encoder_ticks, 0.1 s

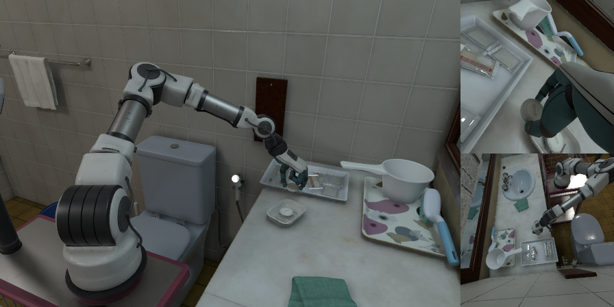R joints -23 64 -71 105 52 32 25, 806 -418 871, 0 0 -100, 6 -100 0, 23, tips 15 20 124, 15 73 125, 6 44 63, -10 42 56. Camera -88 -554 1439, 82 34 -45, 38 -92 0
1783,2774,1240,3242,2638,2408,2334,23,15,20,124,15,73,125,6,44,63,-10,42,56

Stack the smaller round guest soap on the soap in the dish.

1757,2819,1184,3274,2618,2479,2455,8,16,35,121,17,57,122,6,44,63,-10,41,57
